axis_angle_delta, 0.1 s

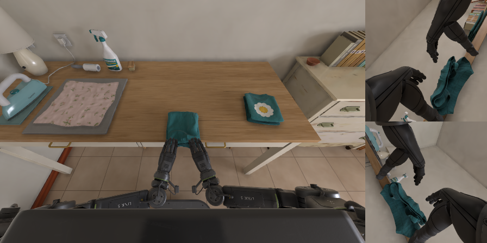R 378 -56 831, 88 10 -47, 40 40 82, 81, tips 13 -9 104, 18 86 105, 3 88 106, -11 87 103, -23 87 86. L 377 50 831, 88 -1 -47, -44 36 -82, 81, tips 13 9 104, 18 -88 104, 3 -88 105, -10 -88 102, -23 -85 87. Base. Head 0 54. Camera 124 0 1403, 58 0 -81, 0 -100 0

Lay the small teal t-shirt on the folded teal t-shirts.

right position: 0.0 -0.2 0.0; rotation: 0.97 -0.17 0.19 2.6; thumb: 0.0 -0.1 0.0; index: 0.0 0.3 -0.1; middle: 0.0 0.1 0.0; ring: 0.0 0.3 -0.1; little: 0.0 0.1 0.0
left position: 0.0 0.0 0.0; rotation: -0.91 -0.28 -0.30 3.3; thumb: 0.0 0.2 -0.1; index: 0.0 -0.2 -0.1; middle: 0.0 -0.2 0.0; ring: 0.0 -0.2 0.0; little: 0.0 -0.3 -0.1
base: 0.0 0.0 0.0
